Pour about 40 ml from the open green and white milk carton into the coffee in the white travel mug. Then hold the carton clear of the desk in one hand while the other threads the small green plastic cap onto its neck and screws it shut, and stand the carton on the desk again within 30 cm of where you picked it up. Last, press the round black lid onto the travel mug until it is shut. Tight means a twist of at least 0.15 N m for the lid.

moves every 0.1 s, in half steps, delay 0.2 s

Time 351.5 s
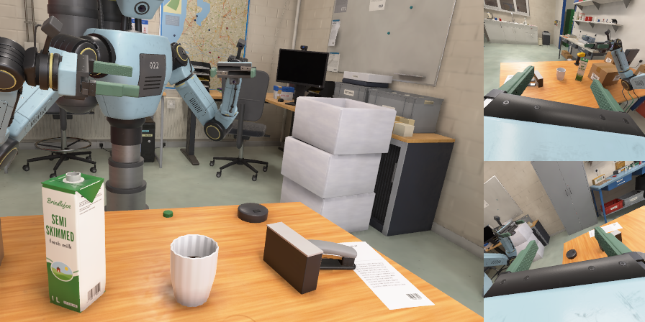C517 R450520434593507537535521409110e362567454 L495518534495507400400508506110e485578625

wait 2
R503498500500500497500
R508494499499502494500
R514490498500504490500e500500500
R518486499499504487500e497500500
R521484498499504484500e502502501
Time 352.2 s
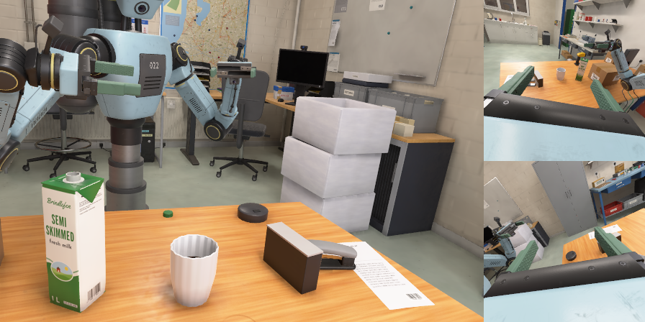C517 R452519433593503536534519408110e362568454 L495518534495507400400508506110e485578625

R525478496500508480500e505504504
R530476497499510477500e505506504
R531474495501512476500e505506504
R531474491501514476500e505506504
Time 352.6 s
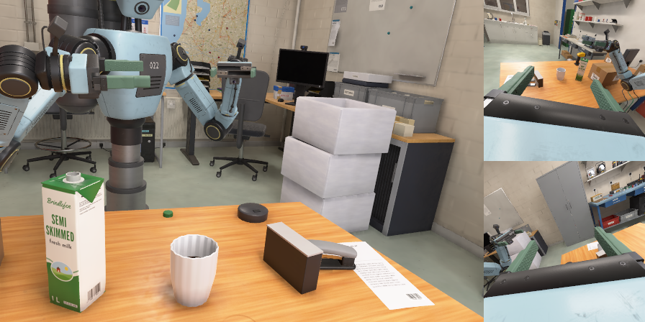C517 R456515433595492532532515407110e362568454 L495518534495508400400508506110e485578625

R532474486500516473500e506506505
R531472485501520471500e506508505
R529474481504524471500e505510506
R527478477506526472500e507510508
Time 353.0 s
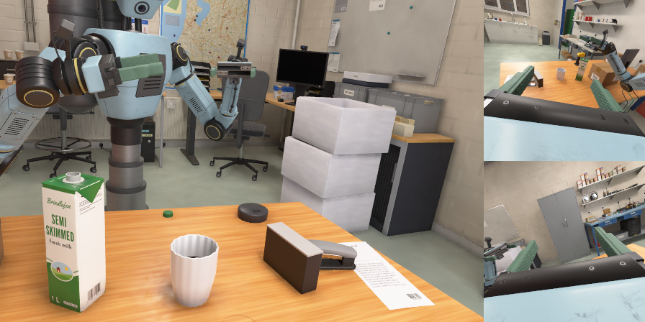C517 R463510431594474521524509403110e364569455 L495518534495507400400508506110e485578625

R524482473504530474500e508510506
R520488470508534476500e507510508
R516496467509536477500e507510508
R513504465511538481500
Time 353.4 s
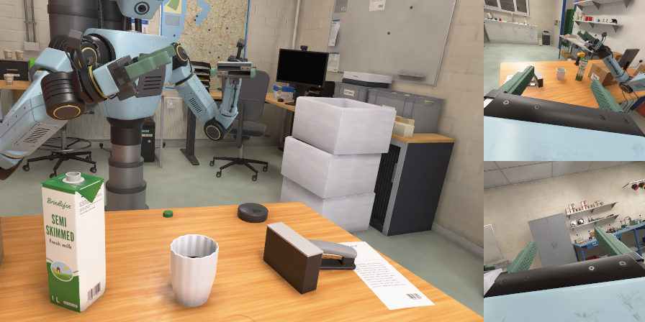C517 R469505425588453497502510401110e366572456 L495518534495508400400508506110e485578625

R507514463512540487500
R503522462514544491500e507508508
R499534464516544495500
R496546468518544499500
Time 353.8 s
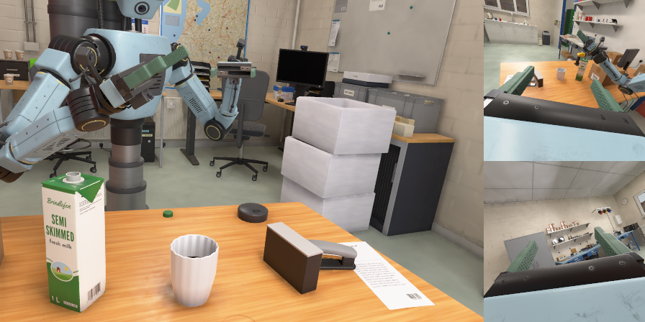C517 R471507417576445467474520406110e368574458 L495518534495508400400508506110e485578625

R492554470519544504500
R487562473520544510500
R483568480522542514500
R481574486524540518500e510510507
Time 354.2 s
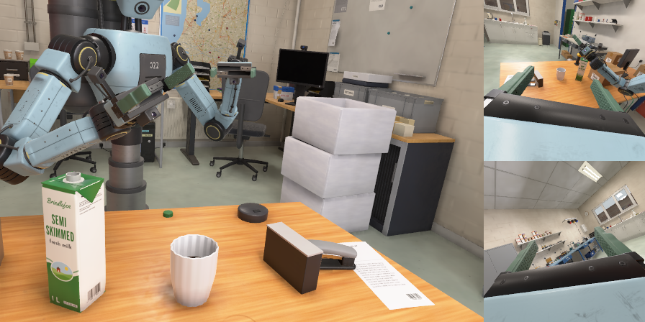C517 R470519411562453437444530423110e369576460 L495518534495508400400508506110e485578625

R478578493525538521500e509506504
R476578499522536524500e508506506
R474578505521534525500e508506506
R470576510521530525500e508506506
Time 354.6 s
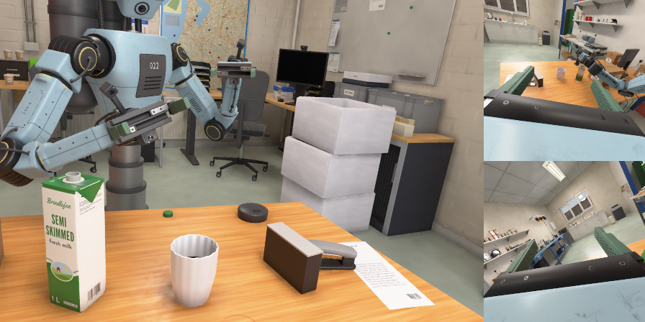C517 R465536409545474415420531448110e371578462 L495518534495508400400508506110e485578625

R468572516521528525500e505506506
R469566519521524525500e507506508
R470560520521522525500e506506505
R471554523518518523500e506506505
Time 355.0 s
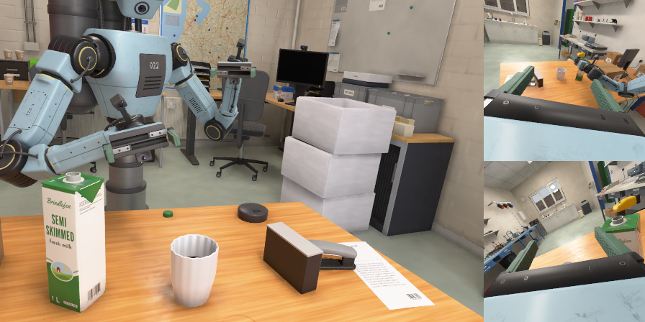C517 R458551413529495404407520471110e372579463 L495518534495507400400508506110e485578625

R473548523516516522500e504504505
R476542519513512519500e504504505
R480532517511510515500e503504502
R484526515509508514500e503502502
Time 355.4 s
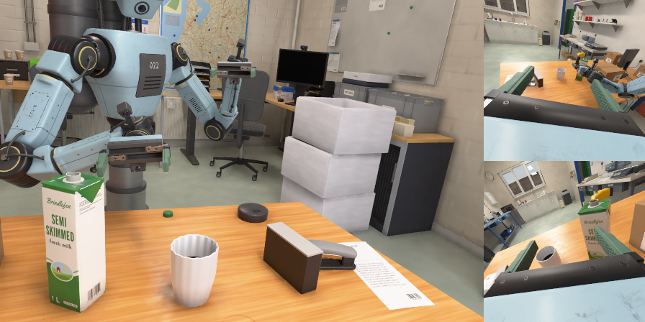C517 R452562418517511402402507484110e372580464 L495518534495507400400508506110e485578625

R489516512507506510500e503500502
R492510507504504505500
hold
hold
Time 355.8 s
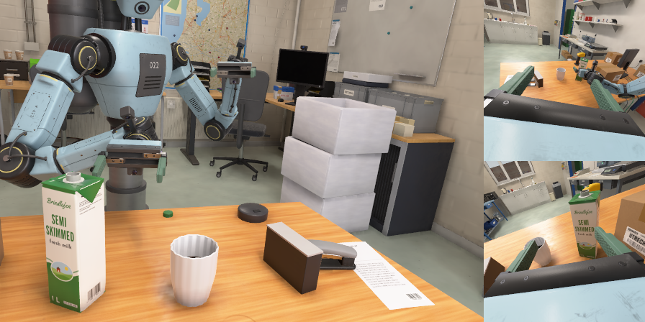C517 R449566420511517402401500489110e373580464 L495518534495507400400508506110e485578625

hold
R492508487500506500495 L492508491504498501495
R487518471500514500500 L483516480509496501500
R477530451500524500495 L467528464515494503495
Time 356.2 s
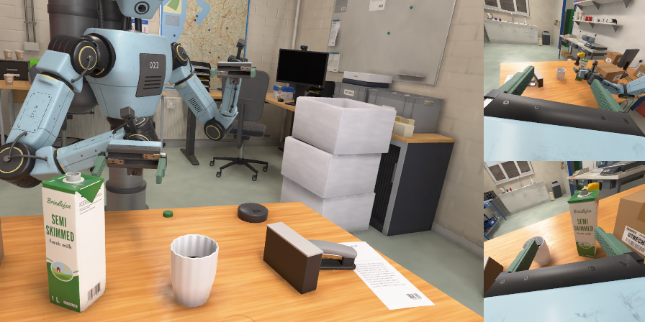C517 R449567419509517402400500491106e373580465 L494519533495509401400508506108e485578624

R470538436500530500500 L454542451522492504495
R466544431502534501495 L444548441525492503495
R466544431500534500500 L441552439528490503495
R468542432500532500500 L443558443526490505495
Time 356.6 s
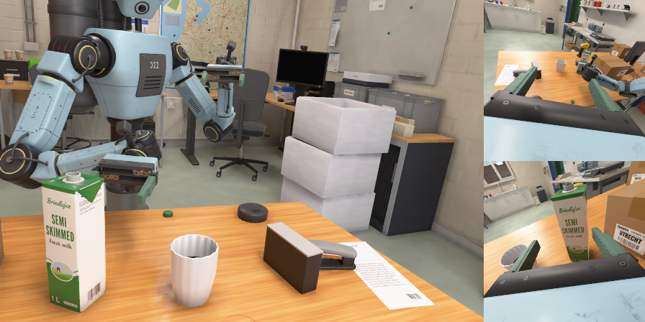C517 R444573408492517402400500509096e375581465 L487526525500521402400505501098e485578619

R470540436501528498500 L446564448526490504495
R473534438501518498500 L453574453525492503495
R478528442500508500500 L457580456520492503495
R483520455 L460584460518492503495
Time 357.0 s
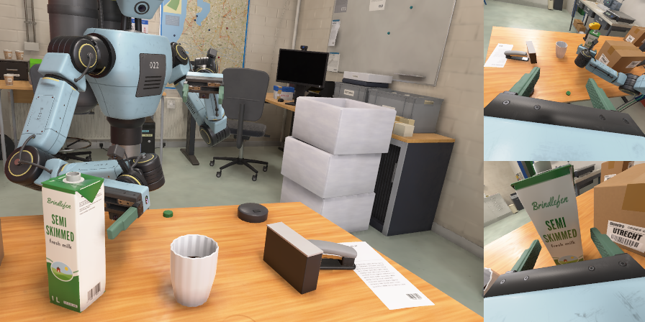C517 R436583392469517407405500532096e382581464 L474541511507541409400502494088e481580603

R490514470500500500495 L458584462518494503495
R495508486 L460586463519494504495
R498502496500500500495 L461584462519494504495e525484486
R500500500 L463578463518494503495e582446486
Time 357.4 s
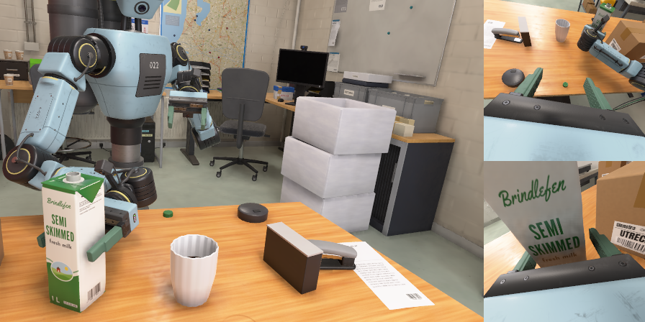C517 R433586385467517407406500533091e381580462 L466557504510552415401501489078e474583600

R503500500500500500495 L472574470516492502495e585432478
L480556480513494502495e551450478
R499500502500500500495 L487534488509498502495e525472483
L492516494503500502495e512486491
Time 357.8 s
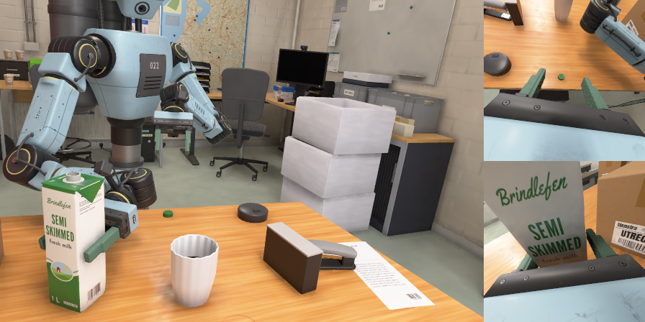C517 R434587385467517407406500533081e381580462 L459574496513562423401501483068e484575596

R500500500500500500495 L498504499500500500495
L500500500500500500500
R499500502502500501495
hold
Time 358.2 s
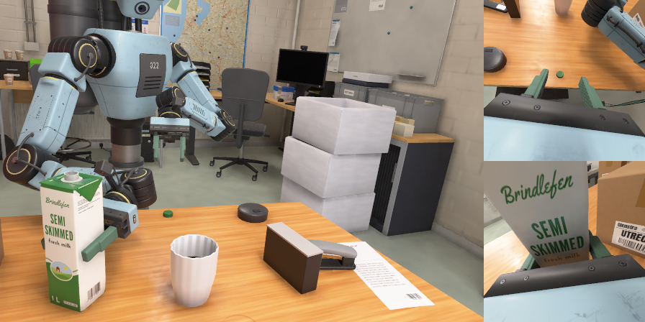C517 R434586385468517407406500533072e381580462 L457577495514564424402500483060e488571594

R497500500500500500495
hold
hold
R497490500
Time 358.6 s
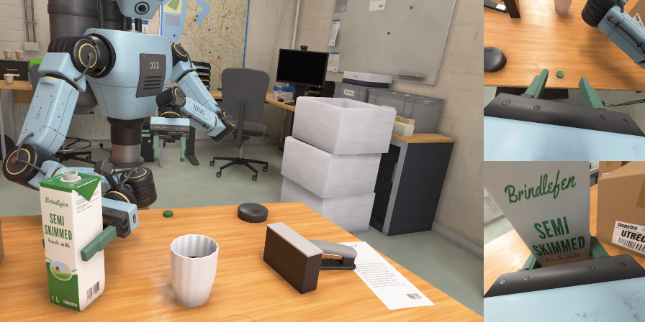C517 R434586385468517407406500533067e381580462 L457577495513564424402500483060e488571594

R500480500502500501495
R504462498499496504500
R511452495497492508504
R521460495496486512500
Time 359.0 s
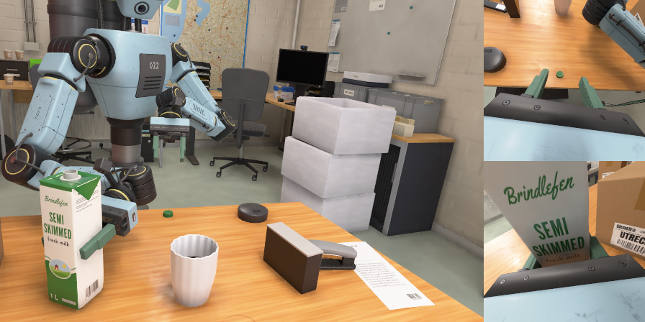C517 R434585385468518407405499533066e381580462 L457577494513564425402500483060e488571594

R529474494497480518500
R533488492496476522500
R534494490495474524500
R536496492497474525500
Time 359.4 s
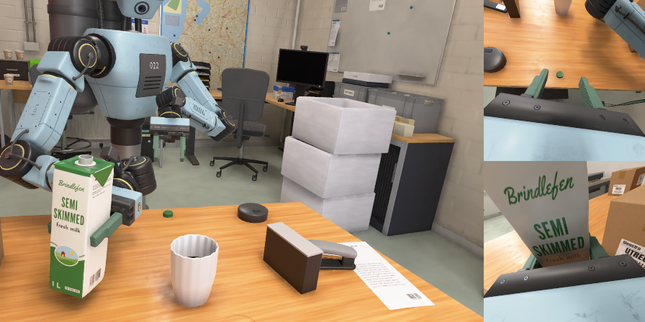C517 R439578383480513403403487519066e379576457 L457577495513564425402500483060e488571594

R536496492497474525500
R538498493497474525500
R535498493497474525500
R535498493497474525500
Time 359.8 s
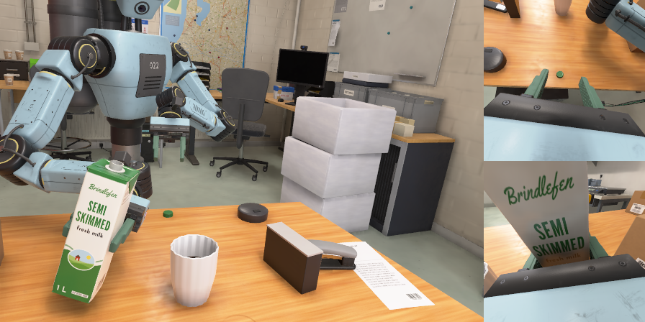C517 R446578381495508400404471502066e377573455 L457577495513564425402500483060e488571594

R536498494497474525500
R536496494497474525500
R536498494497474525500
R535498493497474525500
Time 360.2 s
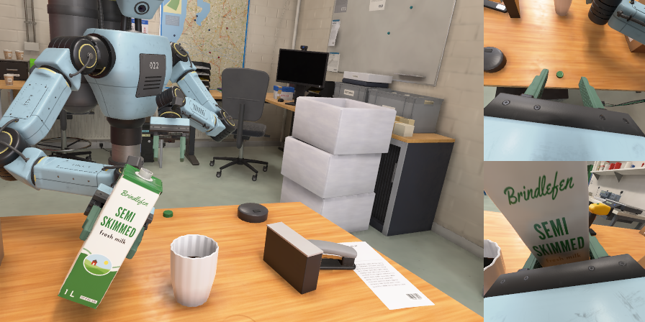C517 R456579379515507401415451483066e374567449 L457577495513564425402500483060e488571594

R536498494497476525500
R534496495497476525500
R530498497498478523500
R521498498498484516500
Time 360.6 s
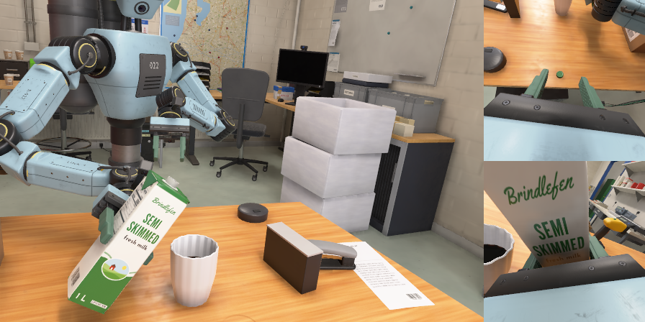C517 R463580377532510406430436469066e374562445 L457577495513564425402500483060e488571594

R514496501497490510500
R507496500498494506500
hold
hold
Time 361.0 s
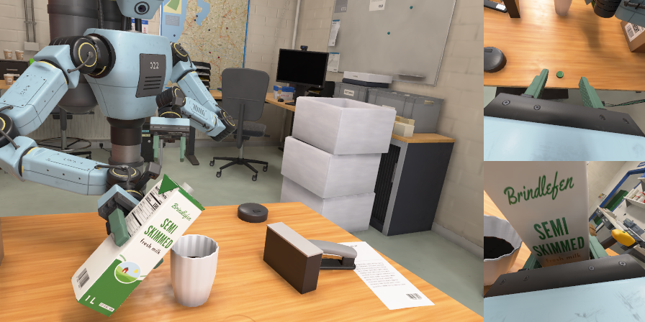C517 R467580377539513409439429464066e374559443 L457577495513564425402500483060e488571594

hold
hold
hold
R500494503
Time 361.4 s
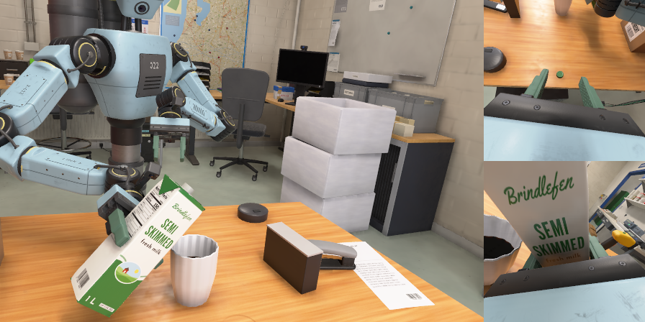C517 R467580377540513409439429464066e373559443 L457577495513564425402500483060e488571594

hold
hold
R499494502
hold
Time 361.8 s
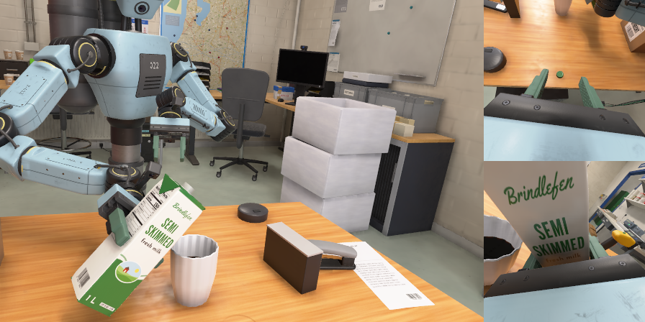C517 R467580377540513409439430464066e374559443 L457577495513564425402500483060e488571594

R499496502498500503500
R496498502495500506500
R493500502492500511500
R486504502489500519500
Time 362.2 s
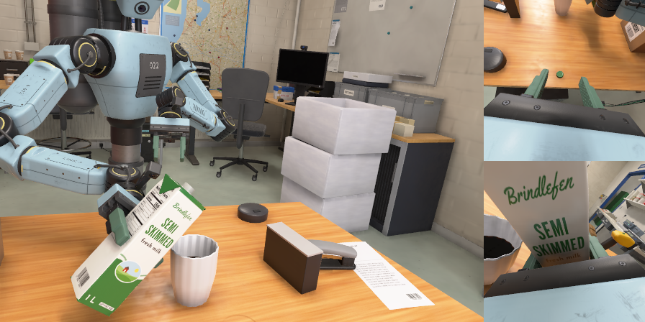C517 R467580377539512409440428465066e373559443 L457577495513564425402500483060e488571594

R483506500484500525500
R482502497482500529500
R483496493480500530500
R484492491483500530500
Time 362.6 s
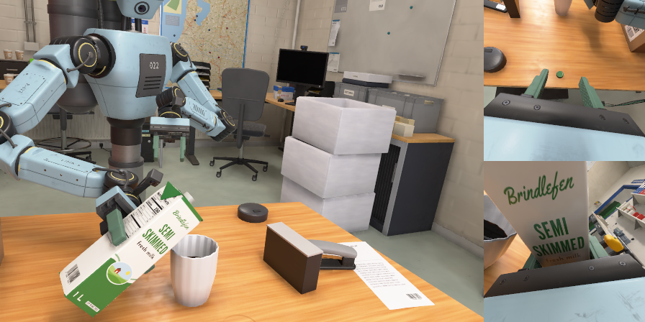C517 R464582377538510408452417472066e372558443 L457577495513564425402500483060e488571594

R488488493484500528500
R491486496487500521500
R494490498491500513500
R496492499494500508500
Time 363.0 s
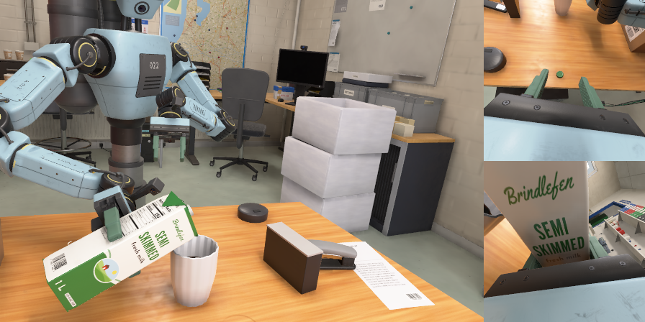C517 R461580375536506407472406483066e371554441 L457577495513564425402500483060e488571594

hold
hold
hold
R497492500495500506500
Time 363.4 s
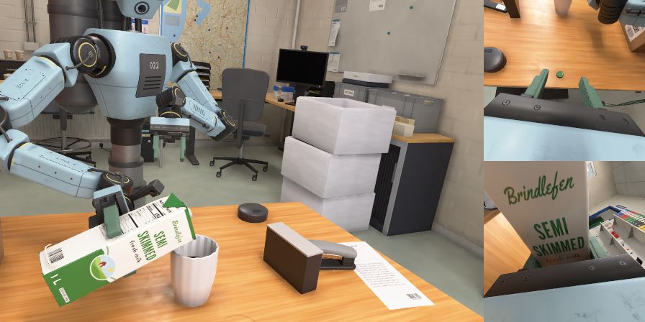C517 R460580375536505407475404485066e371553440 L457577495513564425402500483060e488571594

R496488499492500511500
R498488499493500510500
hold
hold
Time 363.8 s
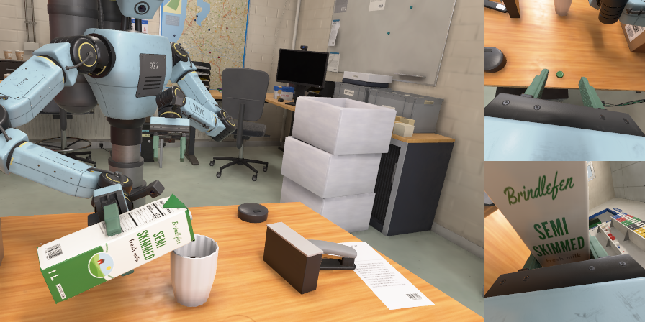C517 R460579375536504407481403489066e371552440 L457577495513564425402500483060e488571594

hold
R499496502
hold
hold
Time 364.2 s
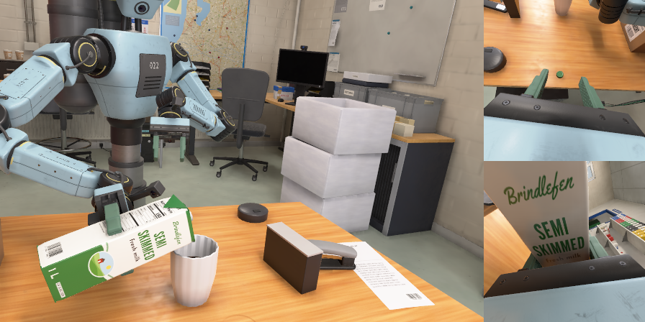C517 R460579375535504407481402489066e371553440 L457577495513564425402500483060e488571594

hold
hold
R499494502498500503500
R499492502496500505500
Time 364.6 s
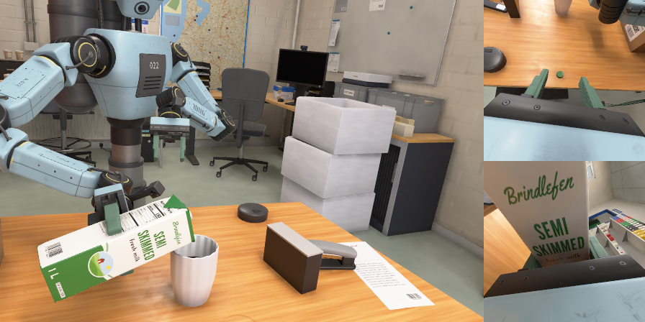C517 R460579375535504407481403489066e371552440 L457577495513564425402500483060e488571594

hold
R500494500
hold
hold
